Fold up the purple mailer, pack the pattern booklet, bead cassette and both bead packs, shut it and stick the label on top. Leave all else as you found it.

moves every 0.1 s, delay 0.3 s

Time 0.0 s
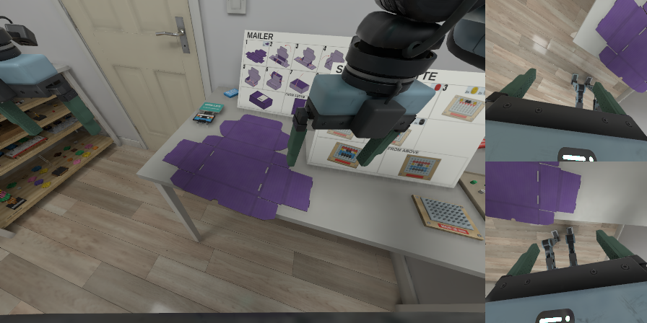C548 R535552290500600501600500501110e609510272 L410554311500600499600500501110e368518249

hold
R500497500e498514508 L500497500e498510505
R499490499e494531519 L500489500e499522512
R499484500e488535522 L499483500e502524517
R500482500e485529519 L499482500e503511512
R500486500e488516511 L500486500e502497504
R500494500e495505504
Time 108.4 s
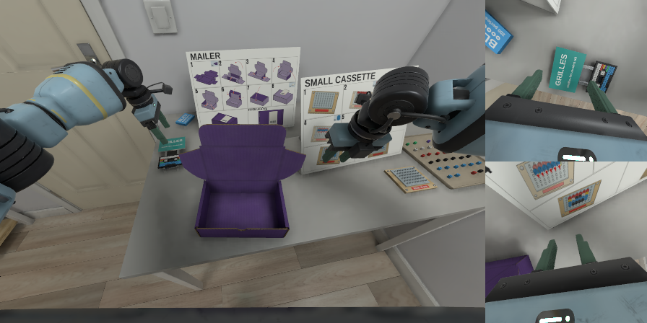C548 R563585323500597526600499501038e626529264 L427599365517598505524500403088e405547287

L502517500500501500500
L502514500
L501508500500500500500
L500502500
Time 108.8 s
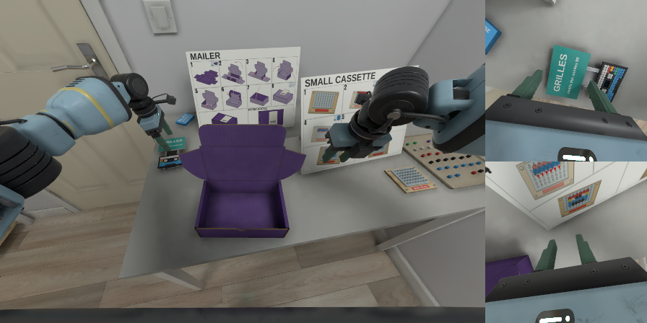C548 R563585323500597526600499501038e626529264 L428609365516599504523500403088e406552287

hold
hold
L500500500500500500496
hold
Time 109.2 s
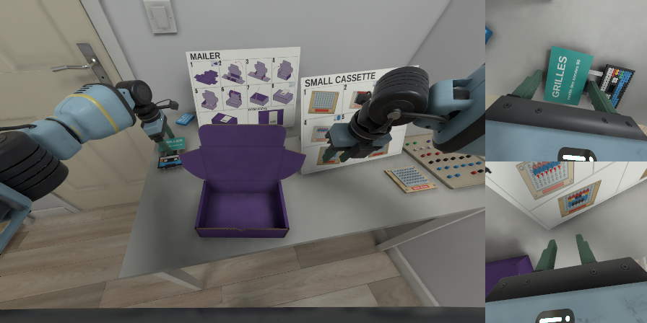C548 R563585323500597526600499501038e625529264 L428612365517599504522500402088e406553287

L500500500500500500496
hold
L500500500500500500496
hold
L500500500500500500496
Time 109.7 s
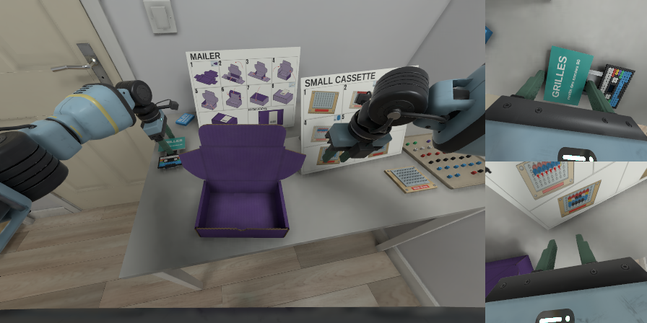C548 R563585323500597526600499501038e625529264 L428612365517599504522500402080e406553287

hold
L500500500500500500496
hold
L500500500500500500496
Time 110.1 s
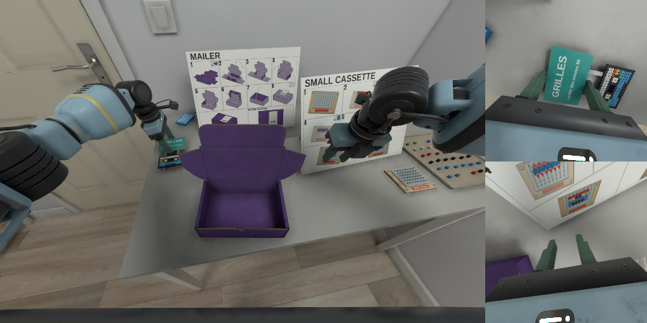C548 R563585323500597526600499501038e625529264 L428612365517599504522500402072e406553287

hold
L500496500
L500490500
L500479500
L500468500e498482502
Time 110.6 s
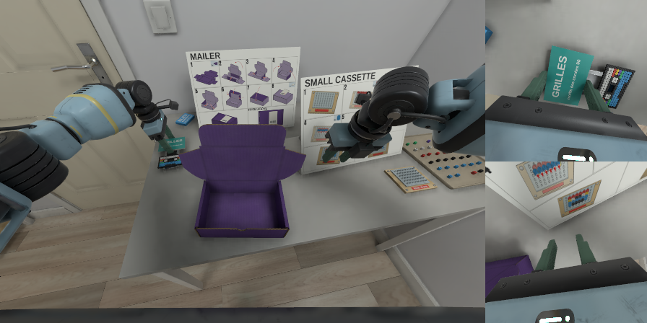C548 R563586323500597526600499501038e625529264 L428612365516599504522500402070e406552287

L500470500e499482501
L500485500
hold
hold
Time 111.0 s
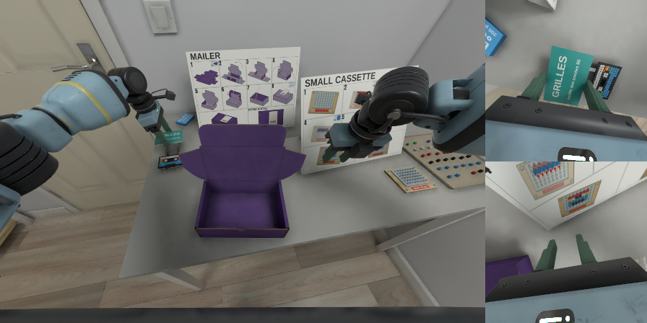C548 R563586324500597526600499501038e625529264 L428600365516599504522500403070e405546287

L501500500
L498495493500498500500
L493489480500493501500
L488484470500490501500
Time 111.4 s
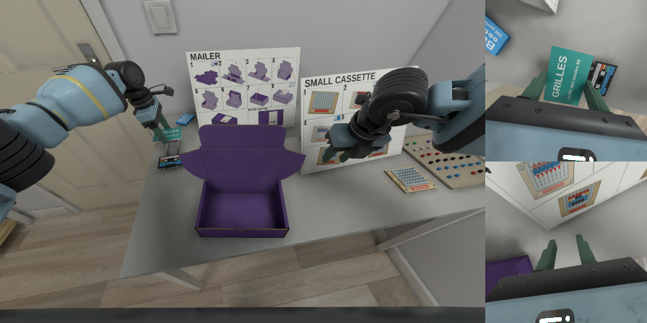C548 R563586323500597526600499501038e626529264 L428600365517599504522500403070e405546287

L487482463499489500500
L486480458499487500500
L486479455499486501500e460489467
L488478454498486501500
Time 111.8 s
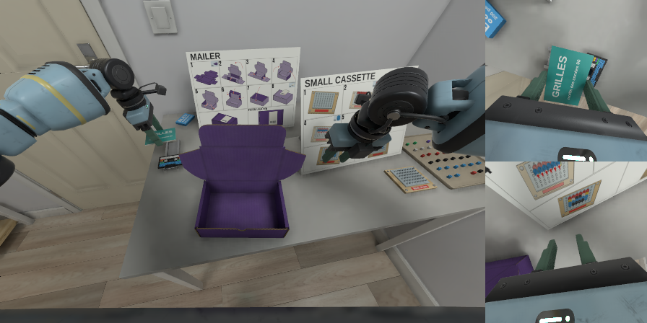C548 R563586324500597526600499501038e626529264 L424594353515599506535501406070e389545278

L494480453498485500500
L501482453499484500500
L511485454499484501500
L520488456499485500500e488493483
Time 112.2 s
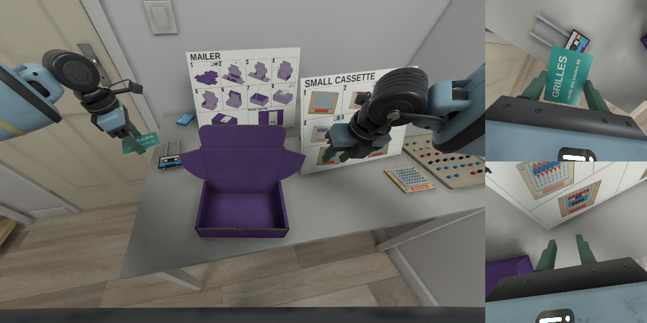C548 R563586324500597526600499501038e626530264 L420585333512599508555500416070e373541264

L527491459499485500500e494491491
L531493461499486500500
L533494462499486500500
L534494462500486500500
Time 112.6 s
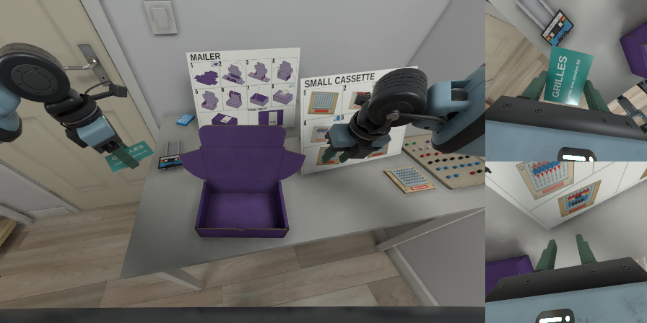C548 R563586324500597526600499501038e626530264 L428580314509599511573501431070e367538256

L536495463500486500500
L538497466499485499500
L542501474499484499500e525489527
L546505482500484500500
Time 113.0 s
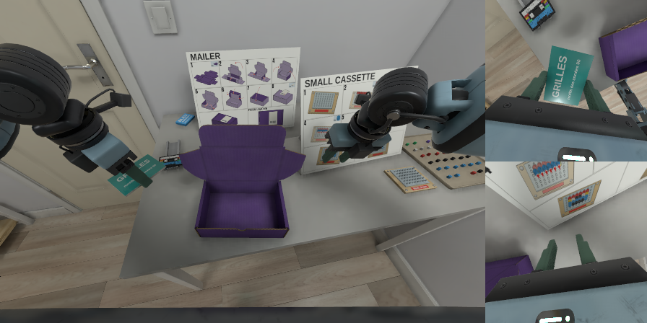C548 R563586324500597526600499501038e625529264 L441577299507599513584501446070e369536257

L548509492501485500500
L549513501501485499500
L548515507500485498500
L547516510501486498500
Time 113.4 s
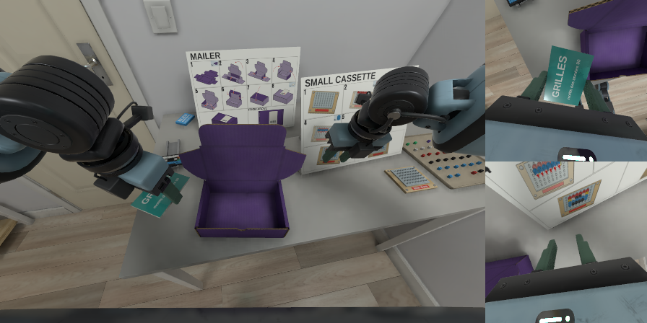C548 R563585323500597526600499501038e625529264 L462579289503599515596502470070e384531274

L546517512501486499500e548502523
L545517512501486499500
L530521510501491499500
L510527506
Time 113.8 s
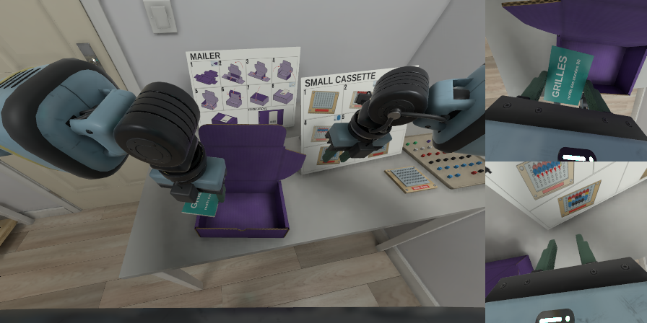C548 R563586323501597526600499501038e625529264 L480585292501599516599501489070e400533284

L499530504
L497533502
L499534502
L500533501e500517500
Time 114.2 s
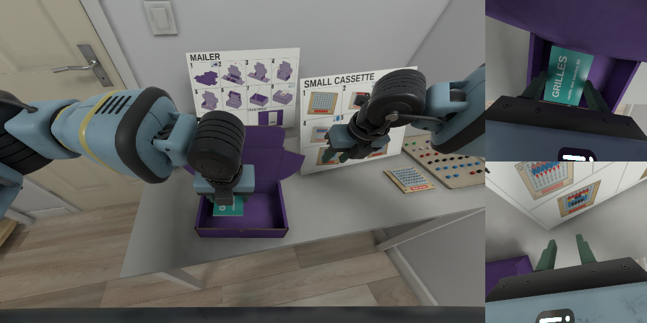C548 R563586324500597526600499501038e626530264 L490598296499599517600501500070e414540290

L500527500e500513500
L500519500e500511500
L500510500e499506500
L500504500500499500510e499502500
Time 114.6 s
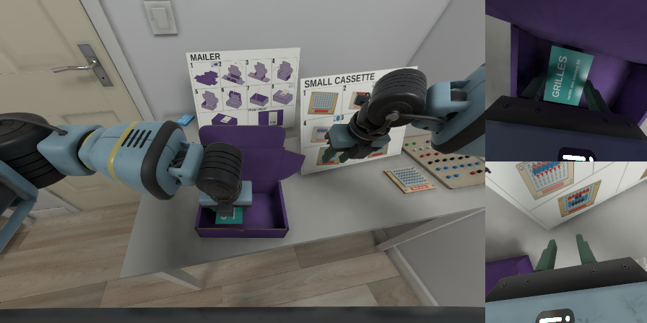C548 R563586324500597526600499501038e625529264 L490611297499599517600501500070e414546290

L500501500500500499509e500499500
L499501500500500500500e499499500
L499490500
L500476500
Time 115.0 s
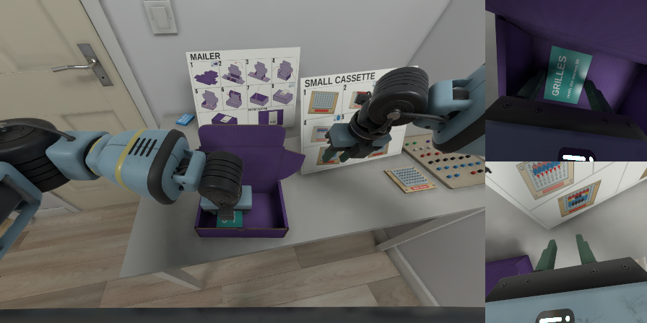C548 R563586324500597526600499501038e625529264 L490614297499599517600501501079e414548290

L501467499
L501465498
L501464497
L500464495500501500496e501478499
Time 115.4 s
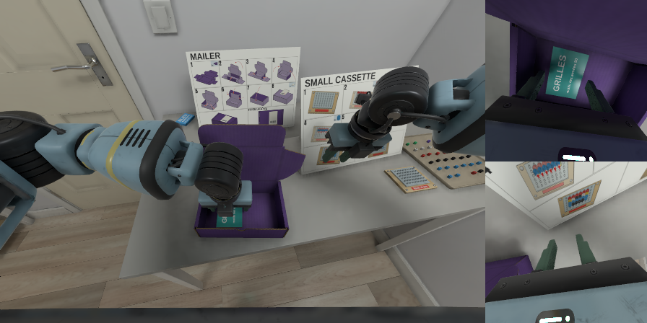C548 R563586323500597526600499501038e626529264 L490605296499599517600501501079e414543290

L485473493499507500500e482481493
L465486492499516501500
L453494495499520501500
L451499499498520501500
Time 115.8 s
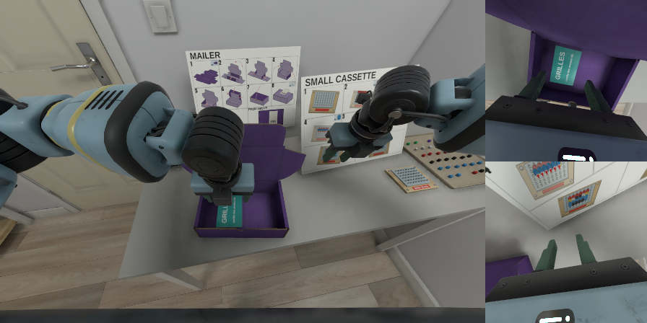C548 R563585323500597526600499501038e625529264 L490590295500598517600500499075e414536289

L454499508499522501500
L456501516499524501497
L458503523499523500500
L460505528500522500500e471506474
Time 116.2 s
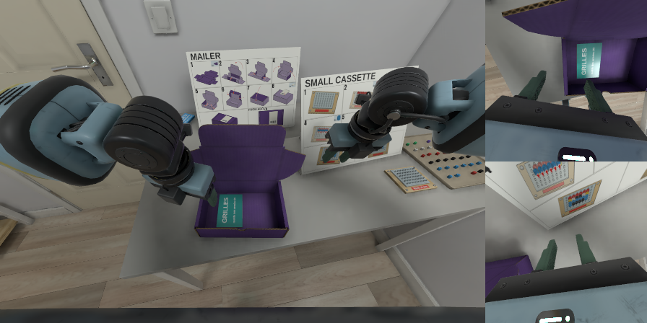C548 R563586323500597526600499501038e626529264 L468589294505599514594501465075e389537277

L462506530500522501500e480503480
L464506531500522501500e485503484
L467507534500523500500
L470508537501524499500
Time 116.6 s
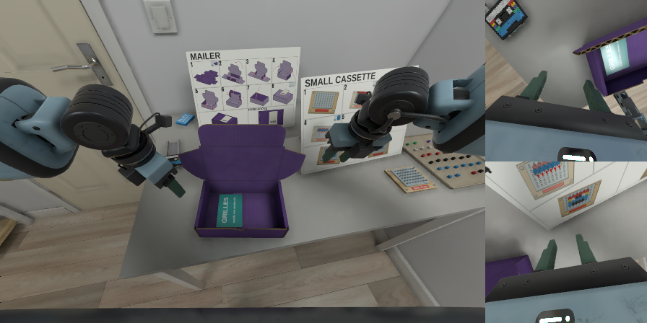C548 R563585323500597526600499501038e626529264 L450590305509599510576500435072e375539266

L478510541501523499500
L486511544501522500500
L494512545502521500500
L499512545502520499500e523505522
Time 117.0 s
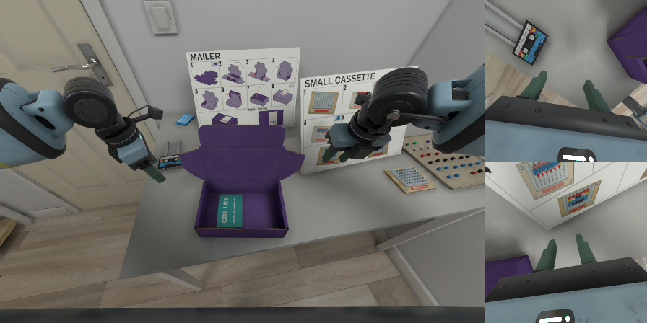C548 R563586324500597526600499501038e626529264 L436594322514599506550499413072e374542264

L501509531501514499500e518502516
hold
L501500502
hold
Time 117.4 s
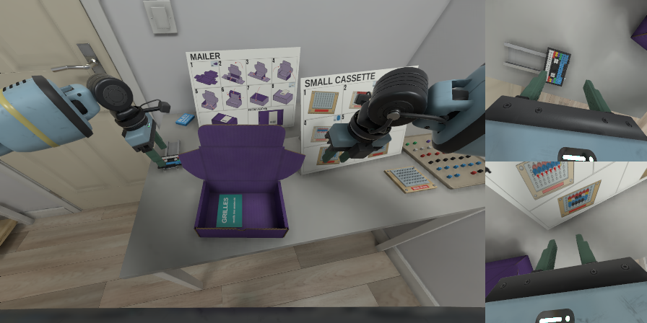C548 R563586323501597526600499501038e625529264 L434599339517599503524499403072e383545273

hold
L498508505
L494518510501501500500
L495523509
